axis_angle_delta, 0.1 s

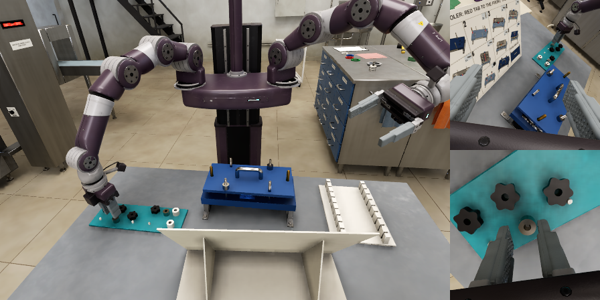R 491 -405 55, -10 5 -99, 43 90 0, 30. L 513 328 373, 27 -88 -40, -87 -40 29, 94. Base. Camera 1075 39 651, -85 -8 -52, -7 100 -4

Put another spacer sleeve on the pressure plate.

right position: 0.0 0.2 -1.6
left position: 0.0 0.0 0.0
